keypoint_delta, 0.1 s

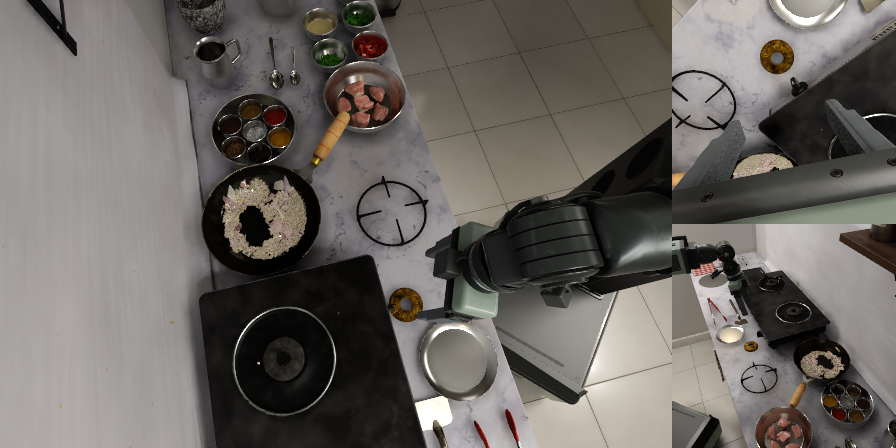R 143 596 113, -22 98 4, -20 0 -98, 88. Camera 1665, -1 94 34, 100 1 0

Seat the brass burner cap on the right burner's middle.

R501528500498500500498500500
